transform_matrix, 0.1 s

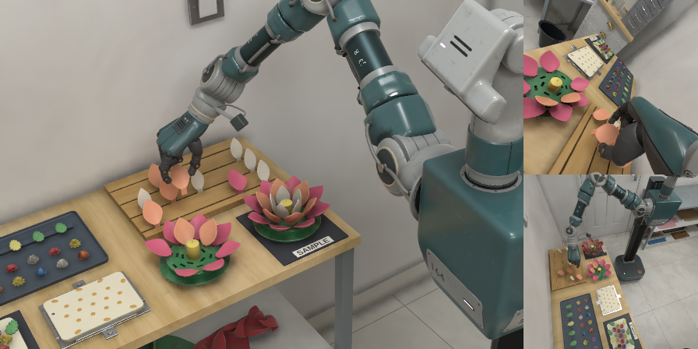R 320 -632 115, 5 -16 -99, 99 14 3, 23, tips 15 20 124, 15 73 125, 7 44 64, -10 41 58, -22 41 52. Base. Camera 659 681 1035, -30 -76 -57, -91 40 -5
matrix: -0.130 0.990 0.054 0.320 0.977 0.137 -0.161 -0.632 -0.167 0.032 -0.985 0.115; gripper: 0.023; thumb: 0.015 0.020 0.124; index: 0.015 0.073 0.125; middle: 0.007 0.044 0.064; ring: -0.010 0.041 0.058; little: -0.022 0.041 0.052
base: 0.000 0.000 0.000

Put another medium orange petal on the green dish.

matrix: -0.064 0.997 0.047 0.319 0.984 0.071 -0.164 -0.633 -0.167 0.036 -0.985 0.129; gripper: 0.008; thumb: 0.015 0.026 0.123; index: 0.015 0.067 0.124; ring: -0.011 0.041 0.057; little: -0.021 0.040 0.053
